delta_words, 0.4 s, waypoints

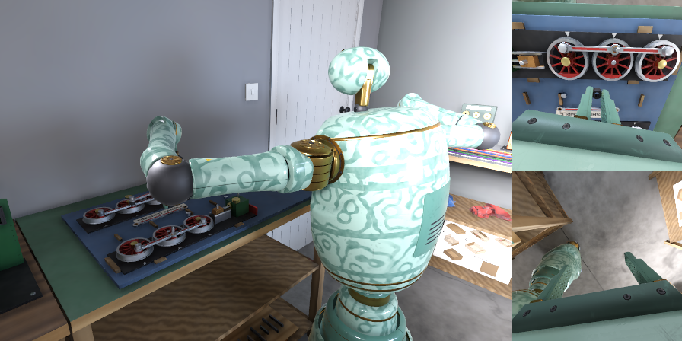R 623 377 1293, 0 100 2, 88 -1 48, 98. L -246 400 838, -1 100 1, -84 0 -54, 16. Base. Camera 508, 0 33 94, 100 -1 0

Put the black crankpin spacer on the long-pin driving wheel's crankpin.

R right 0 L right 23 down 3 near 69 ccw 1 tipright 1 close 15 B500500500
